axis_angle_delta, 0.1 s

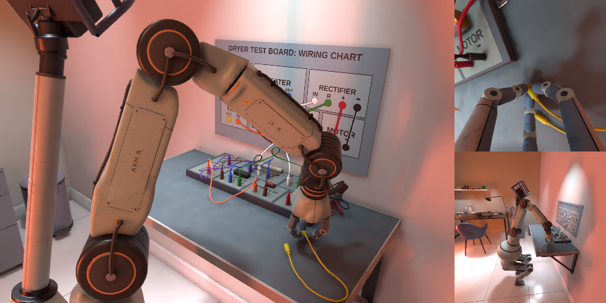R 390 -176 27, 27 21 -94, -74 -58 -34, 9, tips 0 -13 145, 12 6 146, -11 5 146. Base. Camera -260 -480 505, 71 61 -36, 65 -76 1

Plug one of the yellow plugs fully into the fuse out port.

position: 0.2 1.0 3.7; rotation: -0.70 0.07 0.71 1.4; gripper: 0.0; thumb: 0.0 0.5 -0.2; index: -1.1 -0.5 -0.5; middle: 1.0 -0.3 -0.5
